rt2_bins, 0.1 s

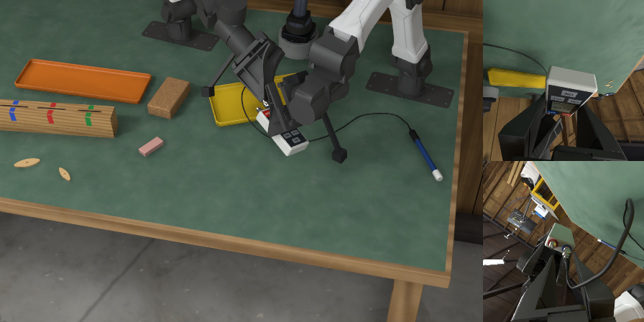R 355 48 140, 50 83 -24, -63 16 -76, 34. L 406 111 117, -15 -71 -69, 86 -43 26, 55. Camera 1505 527 1250, -63 -29 -72, -39 92 -4

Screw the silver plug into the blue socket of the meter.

0 128 130 126 107 97 139 140 128 128 128 128 128 128 104
